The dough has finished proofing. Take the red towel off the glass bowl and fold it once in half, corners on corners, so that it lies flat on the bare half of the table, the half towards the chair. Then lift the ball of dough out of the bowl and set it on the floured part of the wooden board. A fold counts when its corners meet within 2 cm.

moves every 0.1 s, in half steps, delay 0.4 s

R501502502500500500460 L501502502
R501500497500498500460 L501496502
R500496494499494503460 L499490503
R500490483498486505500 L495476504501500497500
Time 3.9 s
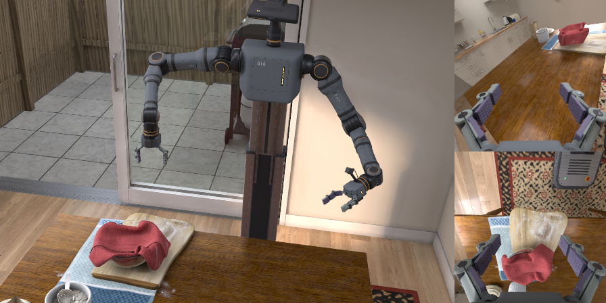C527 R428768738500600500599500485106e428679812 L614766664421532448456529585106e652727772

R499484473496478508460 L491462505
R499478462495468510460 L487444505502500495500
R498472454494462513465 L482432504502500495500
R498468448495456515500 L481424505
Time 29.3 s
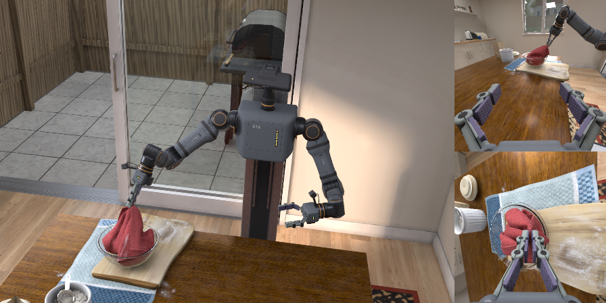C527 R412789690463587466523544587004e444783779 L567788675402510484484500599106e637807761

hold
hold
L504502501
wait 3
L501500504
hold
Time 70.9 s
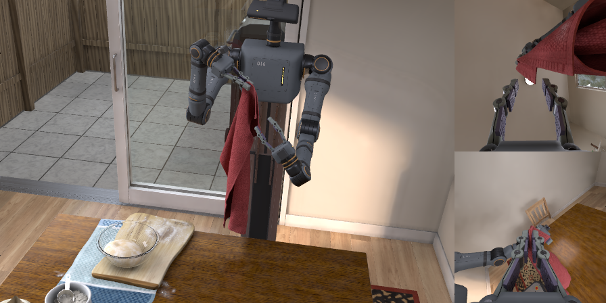C527 R525655693579541454440538430004e478709747 L542689677439427531422563496048e595722739

hold
L503502503
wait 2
L501498504
L498494507
L493488509
L489482510
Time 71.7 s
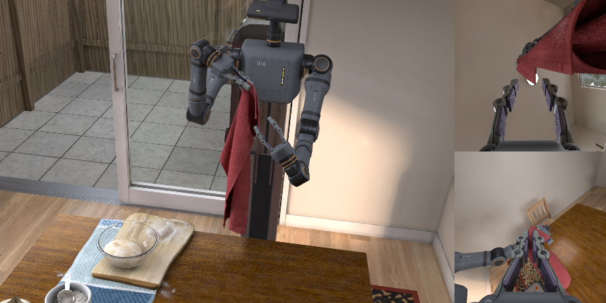C527 R525655693579541454440538430004e478709747 L542689677440426531422562494048e594722739

L483478512500498500500
L481474513
L481474513
L483476512
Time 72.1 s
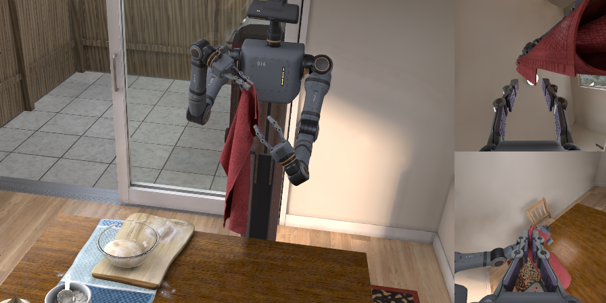C527 R525655693579541454440538430004e478709747 L542688678440426531422562494048e594722740

L487482511
L493488509
L496494506
L499498504
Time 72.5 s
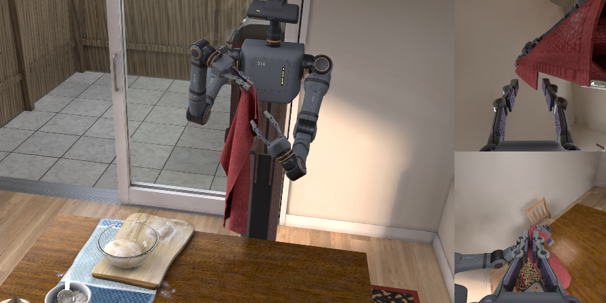C527 R525655693579541454440538430004e478709747 L538684679439427530422562493048e592723742

hold
L501500504500500500460
L501500504500500500460
L501500504500500500460
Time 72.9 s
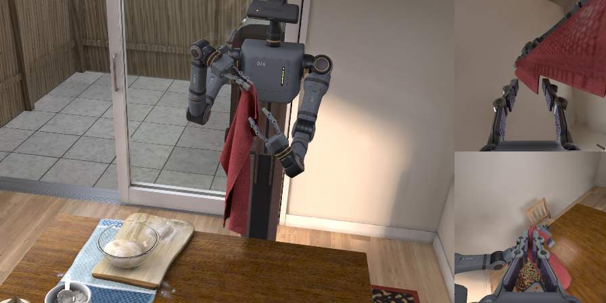C527 R525655693579541454440539430004e478709747 L537682680439426530422562493048e591724743

L501500504500500500460
L503502503500500500466
hold
hold
hold
